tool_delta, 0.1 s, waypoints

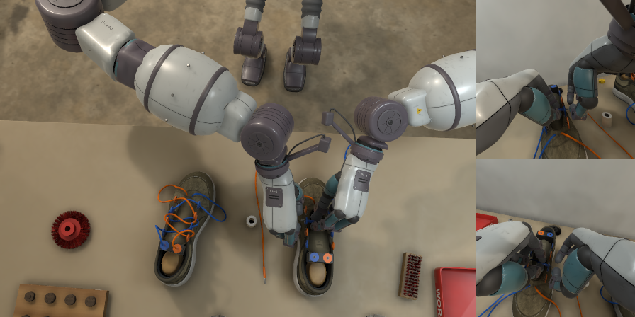R 115 932 123, 35 93 -7, -22 1 -98, 3, tips 24 41 133, 27 76 136, 9 54 93. L 160 924 120, -41 84 -35, -3 37 93, 0, tips 21 -48 153, 25 -69 155, 9 -55 79. Base. Camera 1023, -1 96 27, 100 1 0

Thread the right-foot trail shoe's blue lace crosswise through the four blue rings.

R502499505500501500501t500500500i500499500m500500499 L504501502500500500501t502487495i501512495m500500500 B500500500
